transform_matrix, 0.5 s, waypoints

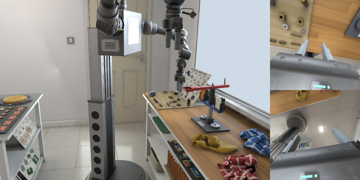R 460 -420 558, 0 0 -100, 48 -88 0, 110. L 412 292 170, 0 0 -100, 48 -88 0, 45. Base. Camera 630 -1441 629, -31 92 -26, 95 32 0
right matrix: 0.878 0.480 0.000 0.460 0.480 -0.878 0.000 -0.420 -0.001 0.000 -1.000 0.558; gripper: 0.110
left matrix: 0.877 0.481 0.002 0.412 0.481 -0.877 -0.002 0.292 0.001 0.002 -1.000 0.170; gripper: 0.045
base: 0.000 0.000 0.000

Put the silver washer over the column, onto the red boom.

right matrix: 0.878 0.479 0.000 0.460 0.479 -0.878 -0.001 -0.420 -0.001 0.001 -1.000 0.558
left matrix: 0.877 0.480 0.001 0.365 0.480 -0.877 -0.001 0.346 0.001 0.001 -1.000 0.055
base: 0.000 0.000 0.001
